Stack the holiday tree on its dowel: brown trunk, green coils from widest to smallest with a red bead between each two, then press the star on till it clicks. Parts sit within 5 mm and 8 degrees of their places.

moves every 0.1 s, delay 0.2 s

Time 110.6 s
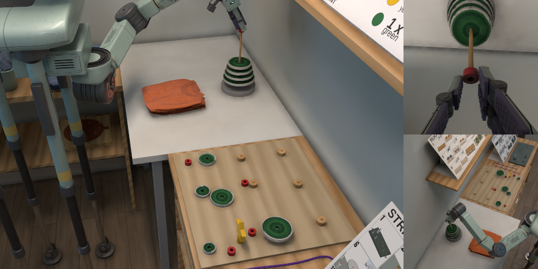C537 R539659638544589512474500596021e435651634

R500531500
R500540500
R500544500
R500541500
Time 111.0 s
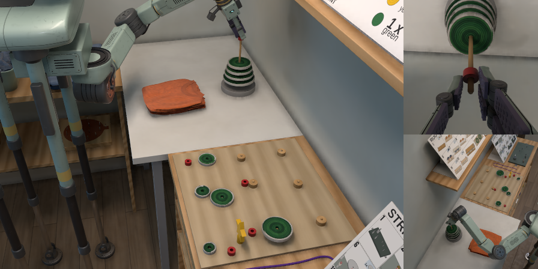C537 R539666638544589512473500596021e434658636

R500535500
R500525500
R499519500
R500511500
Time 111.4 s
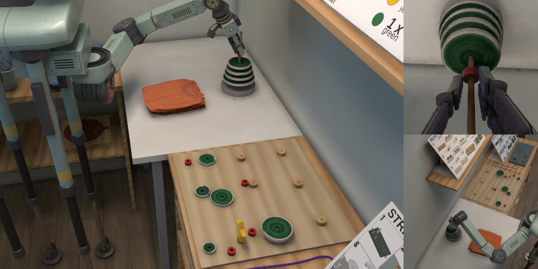C537 R540685638544589512474500596021e430667638

R500506500500500500513
hold
hold
hold
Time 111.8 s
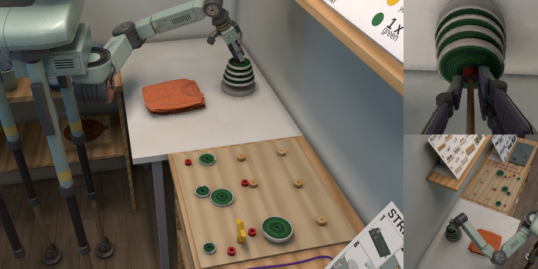C537 R539691638544589512474500596022e429670638

hold
hold
R494497498
R487493497
